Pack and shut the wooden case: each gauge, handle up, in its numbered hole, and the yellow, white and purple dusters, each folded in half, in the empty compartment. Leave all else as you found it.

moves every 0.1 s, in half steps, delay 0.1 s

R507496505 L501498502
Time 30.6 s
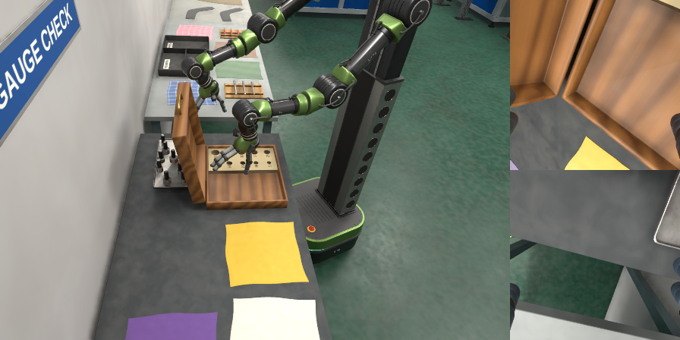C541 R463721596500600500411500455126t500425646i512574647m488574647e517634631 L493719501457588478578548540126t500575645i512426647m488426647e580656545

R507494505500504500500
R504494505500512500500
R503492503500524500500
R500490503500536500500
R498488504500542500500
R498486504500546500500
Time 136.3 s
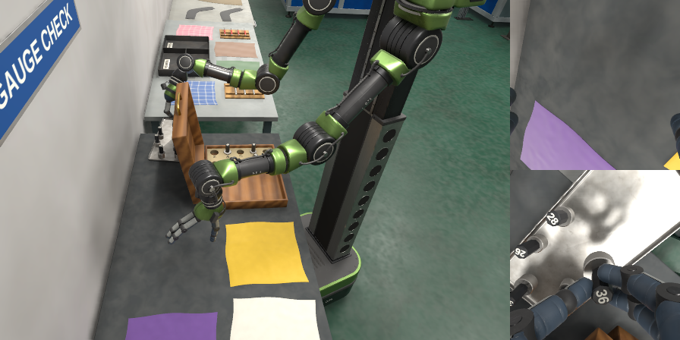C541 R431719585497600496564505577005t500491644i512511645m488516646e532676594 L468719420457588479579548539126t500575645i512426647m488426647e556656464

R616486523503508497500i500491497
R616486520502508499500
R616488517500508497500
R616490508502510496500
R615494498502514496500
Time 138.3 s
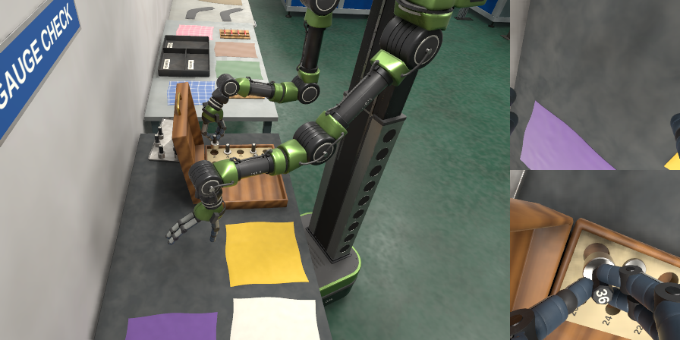C541 R471726555502600502583497556005t500491644i512510646m488516646e566681592 L468719420457588479579548540126t500575645i512426647m488426647e556656464

hold
hold
hold
hold
hold
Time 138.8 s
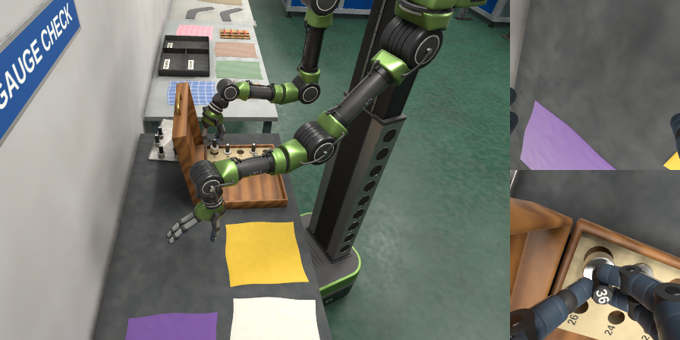C541 R471729555502600501583498556005t500491644i512510646m488516646e566681592 L468719420457588479578548540126t500575645i512426647m488426647e556656464

R501496502
R501498502
hold
R501498502
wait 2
R501502502
R503506500499500498500
R503510500
R503510500
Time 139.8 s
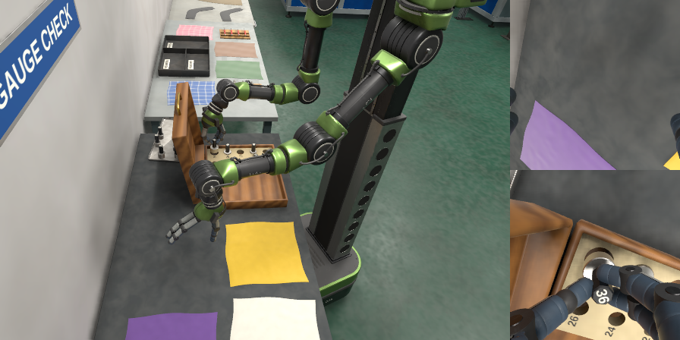C541 R471730555502600501583498556005t500491644i512510646m488516646e566681592 L468719420457588479578548540126t500575645i512426647m488426647e556656464

hold
R501502502
hold
hold
hold
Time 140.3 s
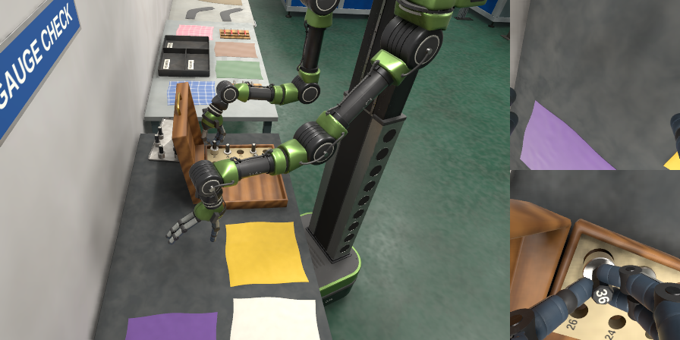C541 R471731555503600501583497556005t500491644i512510646m488516646e566681592 L468719420457588479578548540126t500575645i512426647m488426647e556656464

R503498500
R503502500
R503504500
R502506499
R502506499
R503508500
R503510500t500511495m500485493
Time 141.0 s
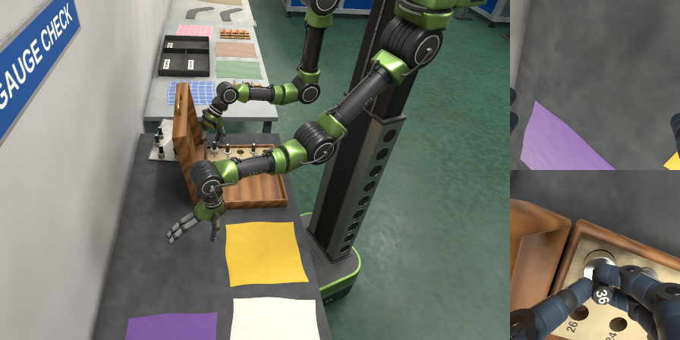C541 R471732555502600501583498556004t500491644i512510646m488516646e566681592 L468719420457588479578548539126t500575645i512426647m488426647e556656464

R503496500
hold
hold
hold
hold
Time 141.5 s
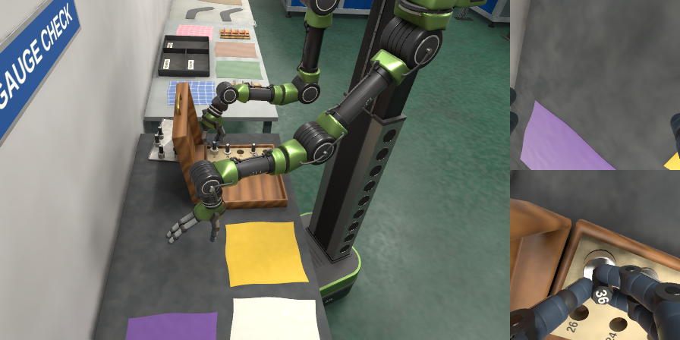C541 R471732555503600501583497556004t500491644i512510646m488515646e566681592 L468719420457588479578548540126t500575645i512426647m488426647e556656464

hold
hold
R502496499
R503498497
hold
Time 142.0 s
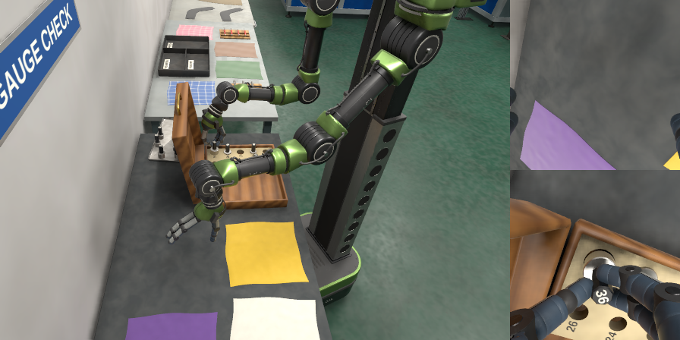C541 R471732555503600501583497556004t500491644i512510646m488515646e566681592 L468719420457588479578548540126t500575645i512426647m488426647e556656464

R503502497
R503504500
R503506500499500498500
R503498500500500500500
hold
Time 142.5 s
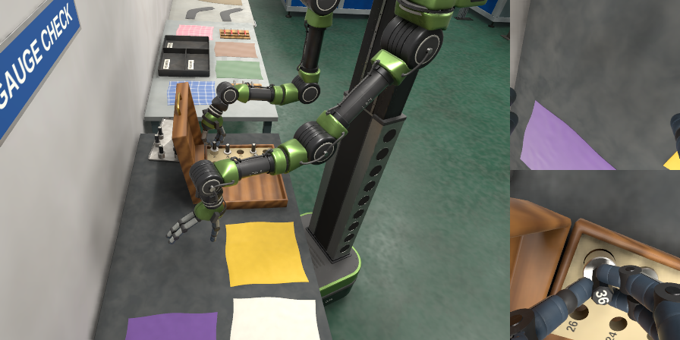C541 R471732555503600501583497556004t500491644i512510646m488515645e566681592 L468719420457588479578548539126t500575645i512426647m488426647e555656464

R502498499500500500500
hold
hold
R503498500
R503498500497500500500
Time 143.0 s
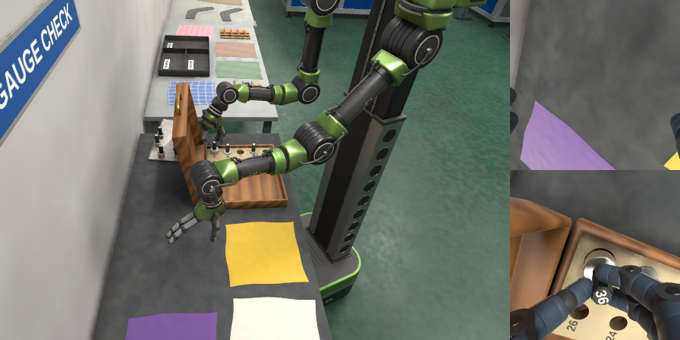C541 R471732555503600501583497556004t500491644i512510646m488515645e566681592 L468719420457588479578548540126t500575645i512426647m488426647e556656464

R501496502494500500500
R503494503493500498500
R501494504492500499500
R501494504492500499500
hold
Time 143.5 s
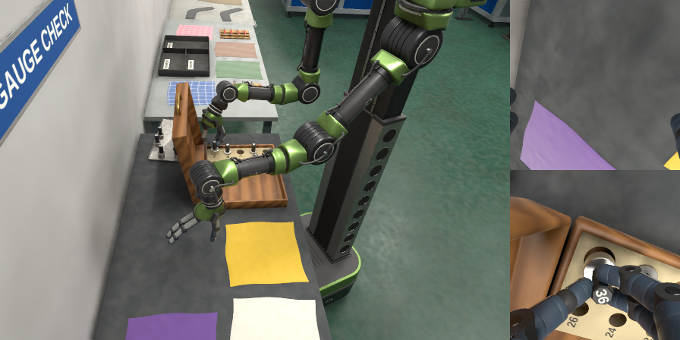C541 R471732555503600496583499556004t500491644i512510646m488515645e567681592 L468719420457588479578548540126t500575645i512426647m488426647e556656464

hold
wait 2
R501498502
R501500504
R501502504
R501504504
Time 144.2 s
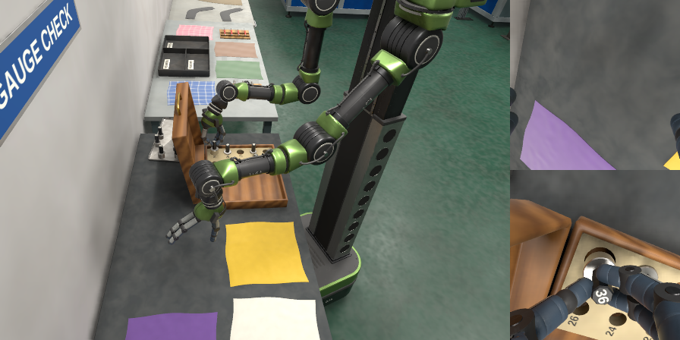C541 R471732555504600495583500556004t500491644i512510646m488515645e567681592 L468719420457588479578548540126t500575645i512426647m488426647e556656464

R501506502
R503506500
R503506500
R503498500
hold
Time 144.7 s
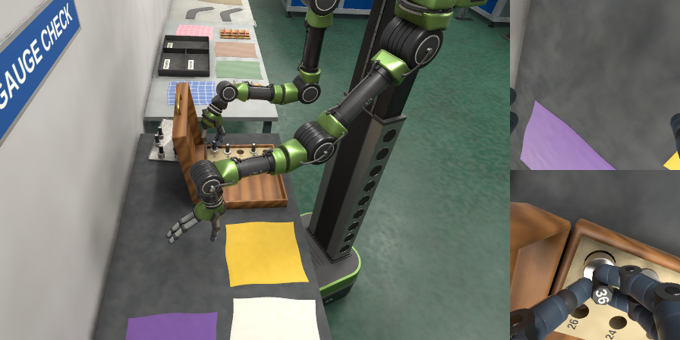C541 R471732556503600495583500556004t500491644i512510646m488515645e567681592 L468719420457588479578548539126t500575645i512426647m488426647e555656464

hold
hold
hold
hold
R503496500
R503494500
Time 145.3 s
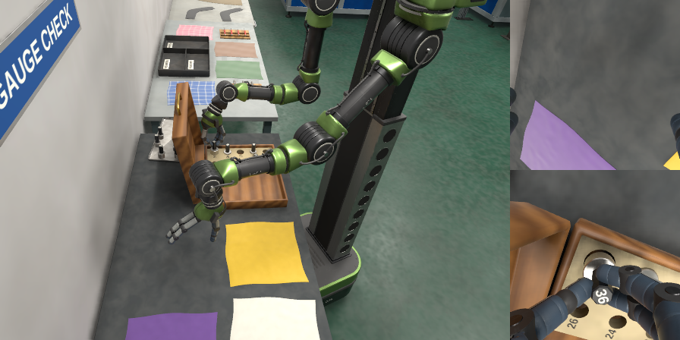C541 R471732556504600495583500556004t500491644i512509646m488515645e567681592 L468719420457588479578548540126t500575645i512426647m488426647e556656464

R502492499503500500500
R502492499504500502500
R502494499508500503500
R502496499510500505500
R503496497511500504500
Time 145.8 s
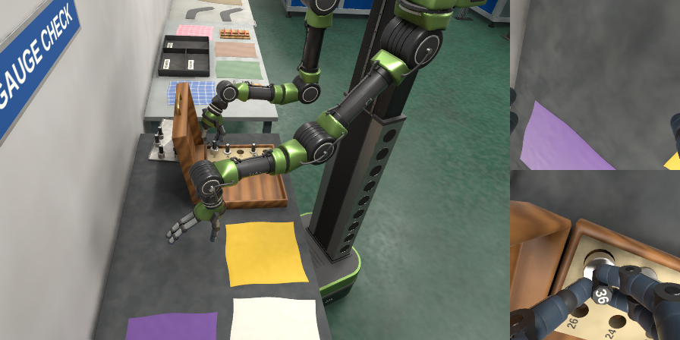C541 R471732555502600499583499556004t500491644i512509646m488515645e567681592 L468719420457588479578548540126t500575645i512426647m488426647e556656464

R503496497511500504500
hold
hold
hold
hold
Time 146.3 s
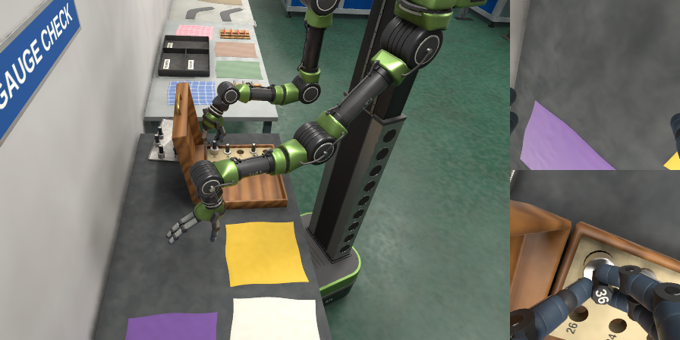C541 R471731555501600504583497556004t500491644i512509646m488515645e567681592 L468719420457588479578548540126t500575645i512426647m488426647e556656464

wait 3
R500500500
hold
R501502502
R503504500
R503506500
R503506500
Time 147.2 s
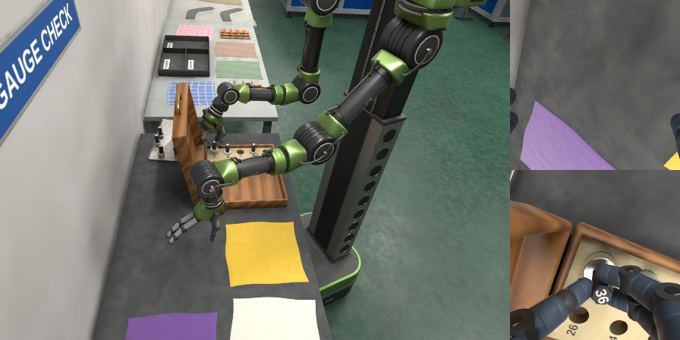C541 R471733555501600504583497556004t500491644i512509646m488515645e566681592 L468719420457588479578548540126t500575645i512426647m488426647e556656464

R503506500
R503506500
R501506502
R501506502
R501506502
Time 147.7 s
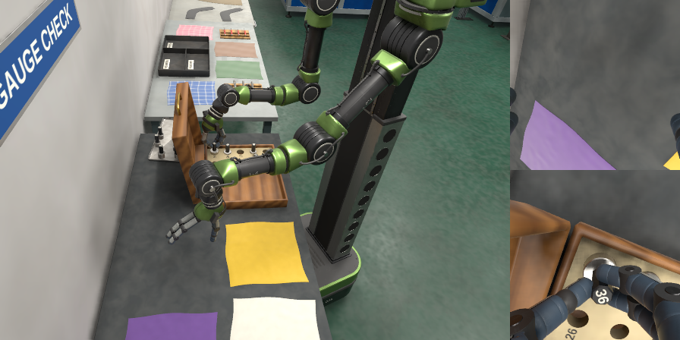C541 R471734555501600504583497556004t500491644i512509646m488515645e567681592 L468719420457588479578548540126t500575645i512426647m488426647e556656464

R503506500
R503506500
R503506500
R501506502
R501504502
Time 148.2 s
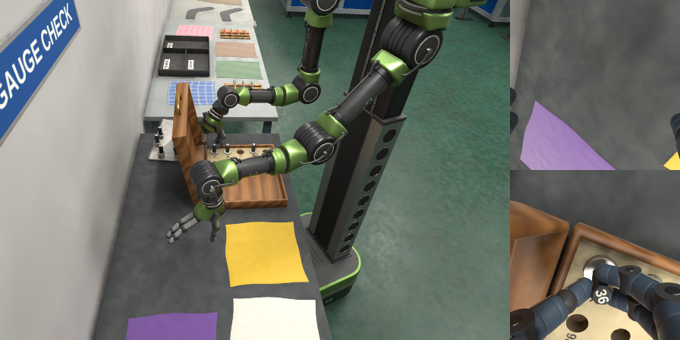C541 R471736555501600504583497556004t500491644i512509646m488515645e567681592 L468719420457588479578548540126t500575645i512426647m488426647e556656464

hold
hold
R502500499t500508497i500495498m500489496
Rt500503499i500498500m500496499
Rt500499500i500501500m500501500
Rt500498500i500502500m500502500
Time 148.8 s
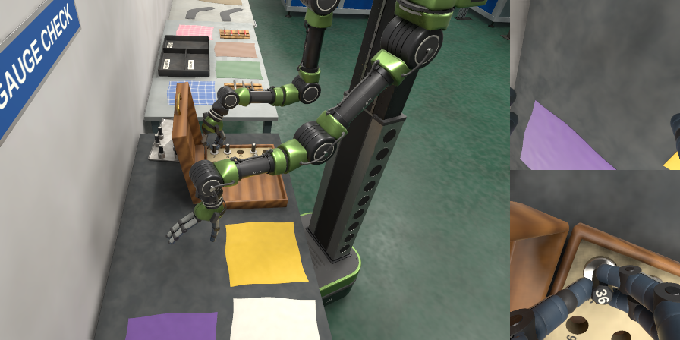C541 R471736555501600504583497556005t500490645i512510646m488516646e566681592 L468719420457588479578548539126t500575645i512426647m488426647e555656464

Rt500497500i500503500m500503500
Rt500496500i500505500m500503500
R503500500t500488500i500513500m500510500
Rt500489501i500515501m500511500
Rt500491501i500514501
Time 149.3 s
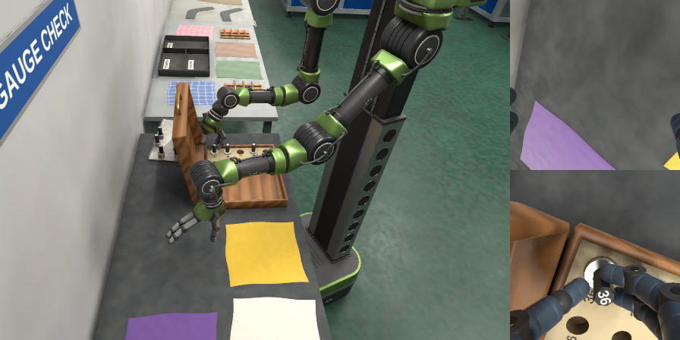C541 R471737555501600504583497556021t500482645i512518646m488524646e567681592 L468719420457588479578548540126t500575645i512426647m488426647e555656464

Ri500506501m500501501
Rt500498500i500499500m500495500
hold
Rm500496500
hold
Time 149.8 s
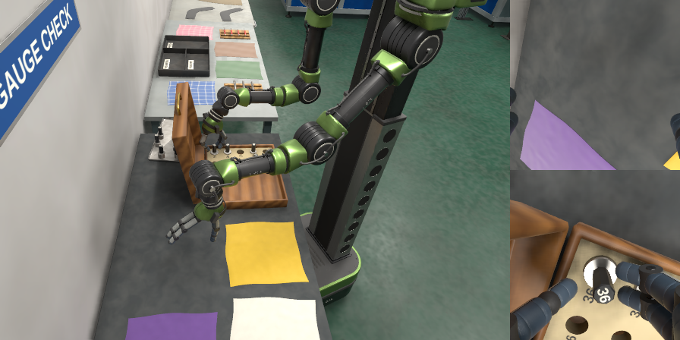C541 R471737555501600504583497556032t500476645i512525647m488526646e567681592 L468719420457588479578548540126t500575645i512426647m488426647e556656464

hold
R501480502
R503458503
R513436512
R525428526
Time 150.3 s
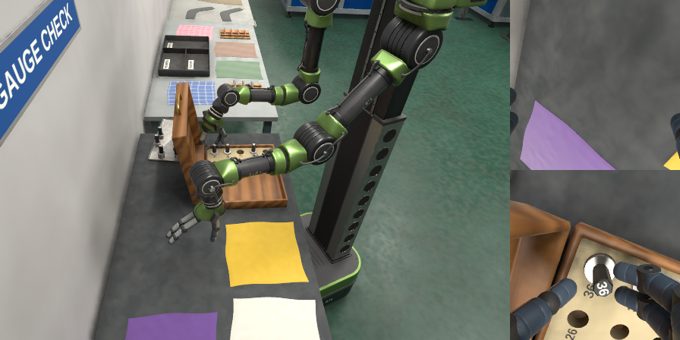C541 R471731555500600504583498556031t500476645i512524646m488524647e567681592 L468719420457588479578548540126t500575645i512426647m488426647e556656464

R538434546
R544448568500498500500
R530468588498492501500
R512482601497486500500
R490492604497482500500
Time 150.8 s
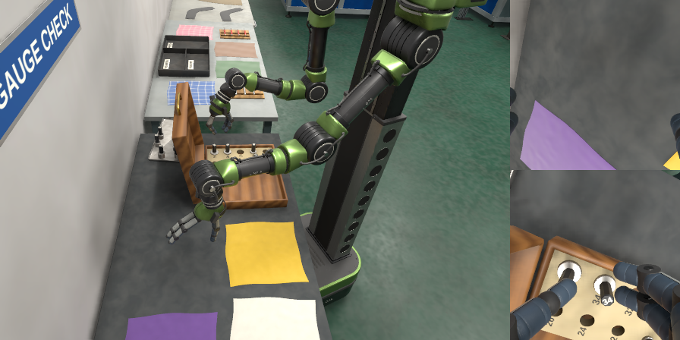C541 R477721570500600503581499559031t500476645i512524646m488524647e576680593 L468719420457588479578548540126t500575645i512426647m488426647e556656464

R471496600497480500500
R448500586497480503500
R426500567497480503500
R409500551497480503500
R398498536498482501500
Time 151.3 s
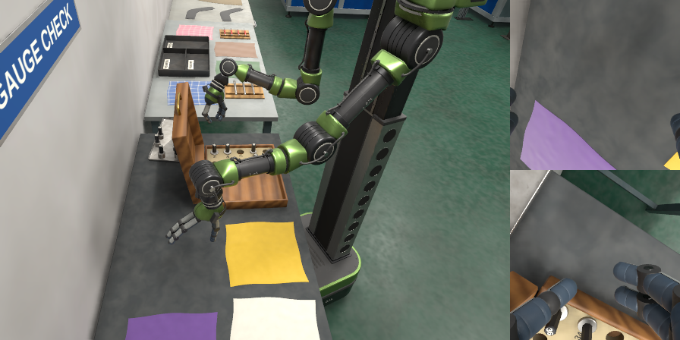C541 R465721587499600500571501570031t500476645i512524646m488524647e563681591 L468719420457588479578548540126t500575645i512426647m488426647e555656464

R394500521498484501500
R390502508498490501500
R388504497498492501500
R389504489498494501500
R389504486
